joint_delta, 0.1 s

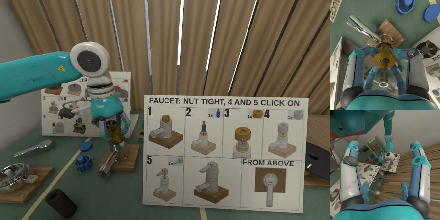R joints 57 45 -9 117 123 -82 58, 324 -105 559, -23 87 -43, 93 33 18, 126, tips 0 -73 123, 72 0 123, 0 72 123, -72 0 123. L joints 28 47 -37 115 -124 101 157, 378 275 141, 0 0 -100, -26 96 0, 39, tips 0 28 122, 29 0 123, 0 -25 122, -24 0 123. Torso joints 579. Base. Camera 162 29 395, 80 28 -52, 33 -94 0

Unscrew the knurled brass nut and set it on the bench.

R500500500502500501501500 L501507500507507501480491t500501500i501500500m500499500r499500500
